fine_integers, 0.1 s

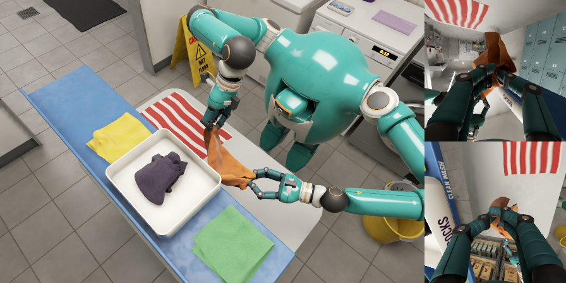R 515 -67 1207, 25 -8 -96, -97 0 -25, 0, tips 0 -6 146, 12 -2 143, -12 5 148. L 493 91 1058, 38 -90 -23, 92 40 -4, 0, tips 0 12 145, 12 -5 148, -12 -3 146. Base. Camera 845 239 1809, -41 -37 -83, -70 72 2
51460,-6676,120701,-21065,21300,-3586,0,0,-634,14551,1152,-221,14322,-1151,522,14825,49297,9071,105826,10062,15920,-8521,0,0,1155,14544,1151,-454,14758,-1152,-303,14577,0,0,0

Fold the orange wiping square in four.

51534,-6690,121580,-21698,21515,-4346,30,0,2529,12374,1151,-1868,13324,-1152,-2348,13096,49271,8029,105073,10054,15219,-8810,0,0,-2078,12544,1151,2340,13083,-1151,1961,13222,16,-10,-1
